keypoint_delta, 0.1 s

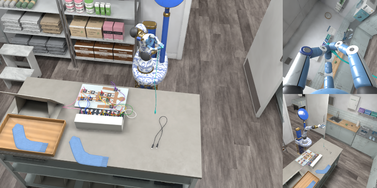R 134 1017 1247, 65 -13 -75, 10 99 -9, 1, tips 0 -6 143, 10 1 144, -10 0 144. Base. Camera 1796, 1 76 65, 100 -1 0

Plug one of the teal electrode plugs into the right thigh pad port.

R500500499499482501502513498t500516489i474489480m527490480 B500500500
